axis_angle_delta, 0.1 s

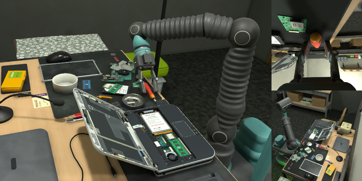R 359 -123 23, 5 71 -71, -100 7 0, 40. Camera 805 661 575, -38 -76 -53, -91 40 8

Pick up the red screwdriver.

position: 0.0 0.0 -0.1; rotation: -1.00 -0.06 -0.02 0.2
